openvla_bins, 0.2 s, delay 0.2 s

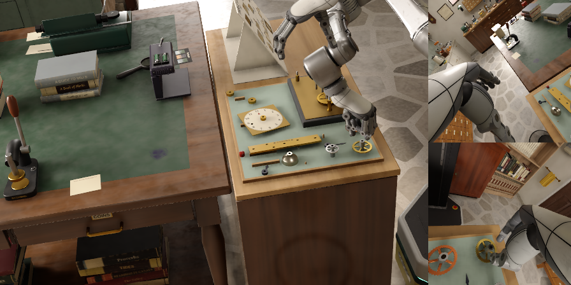R 405 -25 1766, 12 79 60, 81 27 -52, 13, tips 15 30 134, 16 72 136, 7 47 80, -11 44 71. L 214 -225 1475, 13 79 60, 99 -15 -1, 104, tips 9 10 133, 25 -112 135, 6 -113 135, -11 -113 131. Base. Camera 1172, -13 -79 -60

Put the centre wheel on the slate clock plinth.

129 132 132 128 128 128 33 128 128 128 128 128 128 128 128 128 128 128 128 128 128 128 128 128 128 255 128 128 128 128 128 128 128 128 128 128 128 128 128 128 128
